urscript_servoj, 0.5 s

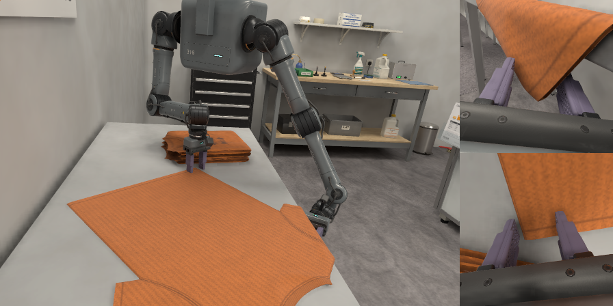R joints 9 2 -74 101 38 -105 140, 234 89 818, 0 0 -100, 97 -23 0, 49. L joints -13 27 31 25 -60 63 154, 275 561 730, 100 3 0, 3 -100 -3, 56. Torso joints 474. Base. Camera 1227 828 1344, -81 -48 -35, -54 84 8
servoj([0.1522, 0.0393, -1.2969, 1.7669, 0.6659, -1.8246, 2.4511]) # right
rq_move(122) # right
servoj([-0.2219, 0.4788, 0.5371, 0.4396, -1.0474, 1.1051, 2.6827]) # left
rq_move(104) # left
set_torso([0.474])
set_base([0.000, 0.000, 0.0000])

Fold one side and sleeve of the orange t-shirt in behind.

servoj([0.1504, 0.0392, -1.2960, 1.7647, 0.6660, -1.8216, 2.4497]) # right
rq_move(123) # left
set_base([0.000, 0.000, -0.0003])
